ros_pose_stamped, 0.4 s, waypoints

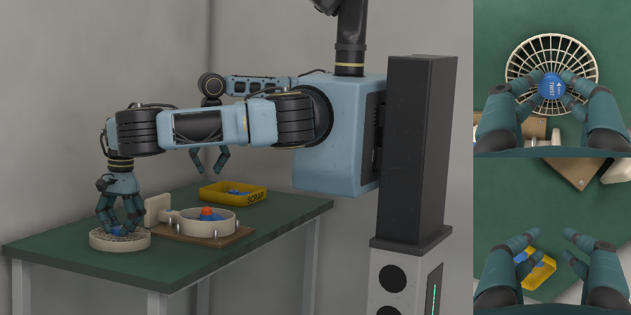R 528 -225 126, 0 0 -100, 79 61 0, 26, tips 19 -21 131, 19 21 131, -19 21 131, -19 -21 131. L 533 145 39, 0 0 -100, 99 11 0, 22, tips 18 19 131, 19 -20 131, -19 -20 131, -19 20 131. Base. Camera -572 1534 532, 49 -85 -18, -86 -51 4
right_pose: {position: {x: 0.5285, y: -0.2248, z: 0.1261}, orientation: {x: 0.441, y: 0.897, z: -0.001, w: 0.001}}
right_gripper: {position: 0.0260}
right_thumb: {thumb_x: 0.0190, thumb_y: -0.0212, thumb_z: 0.1313}
right_index: {index_x: 0.0186, index_y: 0.0210, index_z: 0.1308}
right_middle: {middle_x: -0.0186, middle_y: 0.0212, middle_z: 0.1312}
right_ring: {ring_x: -0.0186, ring_y: -0.0209, ring_z: 0.1310}
left_pose: {position: {x: 0.5326, y: 0.1451, z: 0.0395}, orientation: {x: -0.667, y: -0.745, z: 0.000, w: 0.002}}
left_gripper: {position: 0.0224}
left_thumb: {thumb_x: 0.0185, thumb_y: 0.0187, thumb_z: 0.1312}
left_index: {index_x: 0.0186, index_y: -0.0199, index_z: 0.1312}
left_middle: {middle_x: -0.0186, middle_y: -0.0201, middle_z: 0.1309}
left_ring: {ring_x: -0.0186, ring_y: 0.0196, ring_z: 0.1308}
base: {forward: 0.0000, left: 0.0000, turn_left: 0.000}

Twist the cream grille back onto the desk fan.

right_pose: {position: {x: 0.5286, y: -0.2245, z: 0.1261}, orientation: {x: 0.441, y: 0.897, z: -0.001, w: 0.001}}
right_gripper: {position: 0.0261}
right_thumb: {thumb_x: 0.0190, thumb_y: -0.0211, thumb_z: 0.1314}
right_index: {index_x: 0.0186, index_y: 0.0217, index_z: 0.1308}
right_middle: {middle_x: -0.0186, middle_y: 0.0211, middle_z: 0.1313}
right_ring: {ring_x: -0.0186, ring_y: -0.0208, ring_z: 0.1311}
left_pose: {position: {x: 0.5328, y: 0.1448, z: 0.0575}, orientation: {x: -0.665, y: -0.747, z: 0.000, w: 0.003}}
left_gripper: {position: 0.0002}
left_thumb: {thumb_x: 0.0185, thumb_y: -0.0011, thumb_z: 0.1226}
left_index: {index_x: 0.0186, index_y: 0.0091, index_z: 0.1170}
left_middle: {middle_x: -0.0186, middle_y: 0.0086, middle_z: 0.1177}
left_ring: {ring_x: -0.0186, ring_y: -0.0085, ring_z: 0.1176}
